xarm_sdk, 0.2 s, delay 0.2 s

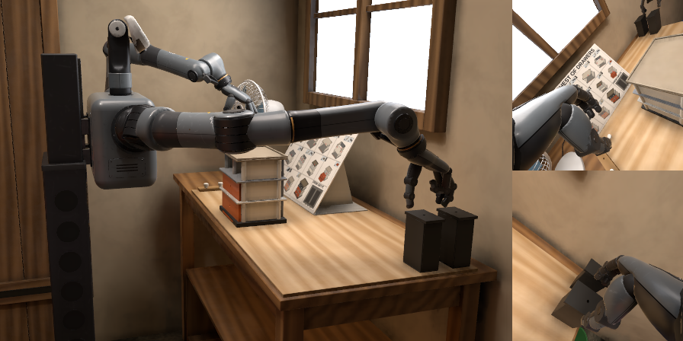R 684 -576 922, 0 0 -100, 100 -1 0, 70, tips 17 4 124, 28 90 125, 6 90 125, -13 40 67. L 460 170 1018, 0 0 -100, -91 42 0, 50, tips 17 -13 123, 27 -80 124, 6 -80 124, -13 -40 67. Base. Camera -108 -1633 1262, 32 92 -21, 94 -33 1
right.set_servo_cartesian([684.4, -576.4, 922.4, 179.9, 0.2, 89.1])
right.set_gripper_position(618)
right.move_thumb(16.7, 3.6, 123.6)
right.move_index(27.5, 90.0, 124.9)
right.move_middle(5.6, 89.7, 124.7)
right.move_ring(-13.1, 40.4, 66.8)
left.set_servo_cartesian([460.4, 170.2, 1018.4, 179.9, -0.1, -115.1])
left.set_gripper_position(446)
left.move_thumb(17.1, -13.2, 123.4)
left.move_index(26.6, -80.2, 124.1)
left.move_middle(5.6, -79.9, 124.4)
left.move_ring(-13.1, -40.4, 66.8)
base.move(0.0, 0.0, 0.0)

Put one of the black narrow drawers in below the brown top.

right.set_servo_cartesian([684.0, -577.6, 893.0, 179.9, 0.1, 89.1])
right.set_gripper_position(620)
right.move_thumb(16.8, 3.9, 123.5)
right.move_index(27.1, 90.0, 124.9)
right.move_middle(5.6, 89.9, 124.7)
right.move_ring(-13.3, 40.6, 66.1)
left.set_servo_cartesian([460.4, 170.0, 1018.5, 179.9, 0.0, -115.1])
left.set_gripper_position(448)
left.move_thumb(18.0, -13.8, 123.2)
left.move_index(26.5, -80.3, 124.1)
left.move_middle(5.6, -80.4, 124.4)
left.move_ring(-13.3, -40.4, 66.9)
